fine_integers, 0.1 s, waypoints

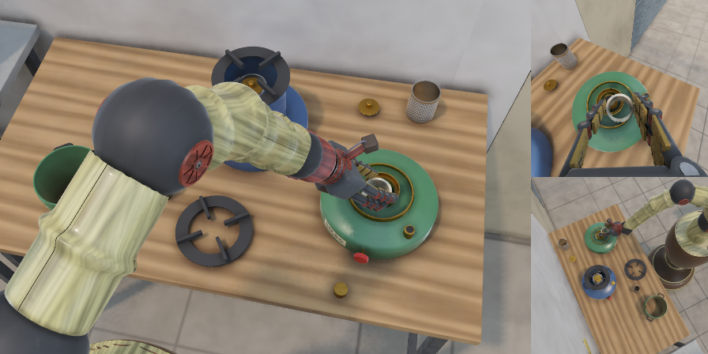R 630 -245 162, 40 -46 -79, -75 -67 0, 55. Camera 54 -287 1151, 45 22 -86, 37 -93 -5
62984,-24452,16190,25081,-11236,8503,5500

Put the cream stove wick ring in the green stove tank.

67309,-24862,15840,24849,-11546,8524,4555
